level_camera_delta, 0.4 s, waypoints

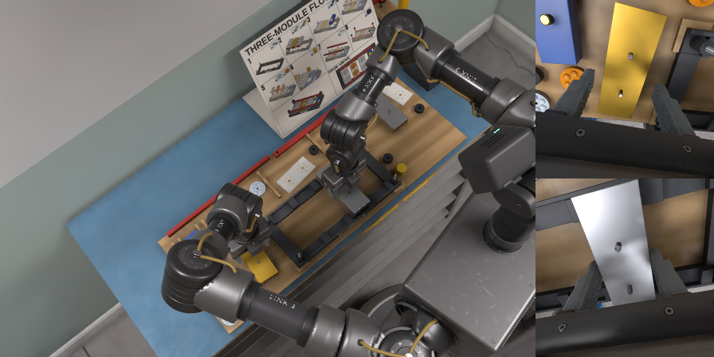R 74 1429 657, -1 100 -1, 78 1 63, 56. L -162 1422 488, 0 100 0, 84 0 55, 69. Base. Camera 1499, -8 90 43, 100 9 0

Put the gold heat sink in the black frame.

R500508500500500500490 L500514501501500500500 B500500500
